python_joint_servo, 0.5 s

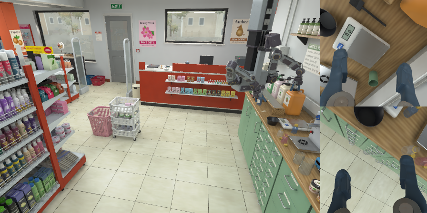R joints 143 31 48 136 23 -11 74, 295 -44 270, 11 50 -86, 83 43 36, 72. L joints 170 -17 -53 134 -29 -49 -30, 231 356 338, 0 0 -100, 0 100 0, 72. Torso joints 595. Base. Camera 1754 -1234 934, -90 14 -41, 16 99 0
right.servo_j([2.488, 0.536, 0.841, 2.368, 0.396, -0.194, 1.288])
right.gripper.move(0.072)
left.servo_j([2.962, -0.299, -0.933, 2.345, -0.513, -0.863, -0.524])
left.gripper.move(0.072)
torso.move(0.595)
base.move(0.000, 0.000, 0.000)

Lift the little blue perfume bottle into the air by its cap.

right.servo_j([2.487, 0.535, 0.842, 2.368, 0.395, -0.192, 1.288])
left.servo_j([2.959, -0.299, -0.933, 2.341, -0.512, -0.865, -0.523])
base.move(0.065, -0.118, 0.272)
